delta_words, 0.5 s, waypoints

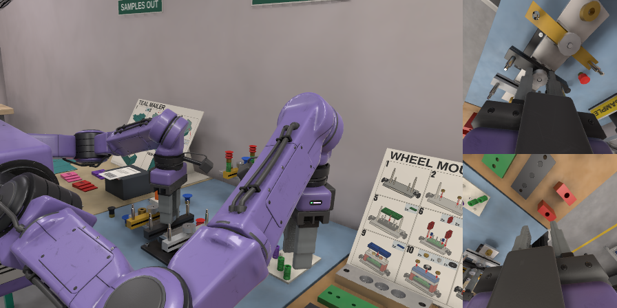R 117 305 518, 0 100 0, 17 0 -98, 38. L -132 380 793, 0 100 0, 30 0 95, 27. Base. Camera 477, 1 27 96, 100 -4 0

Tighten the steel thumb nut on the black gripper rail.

R right 0 L right 0 cw 40 close 27 B500500500
